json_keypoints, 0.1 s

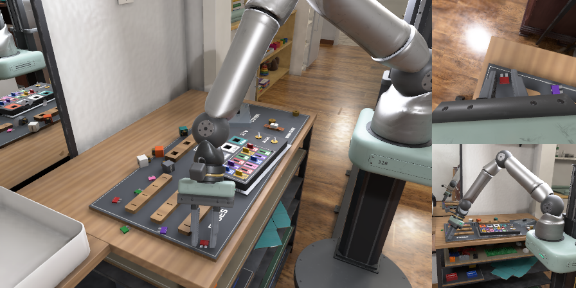R 534 -316 25, 48 18 -86, 35 -94 0, 26. Base. Camera 948 -71 521, -77 -41 -49, -47 88 0
{"arm": {"points": [476.8, -337.5, 128.7, 525.8, -294.3, 25.5, 541.9, -337.2, 25.3]}, "base": [0.0, 0.0, 0.000]}

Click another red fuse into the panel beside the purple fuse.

{"arm": {"points": [464.8, -342.1, 124.3, 523.7, -295.3, 28.1, 539.8, -338.2, 27.9]}, "base": [-0.1, 0.0, 0.000]}
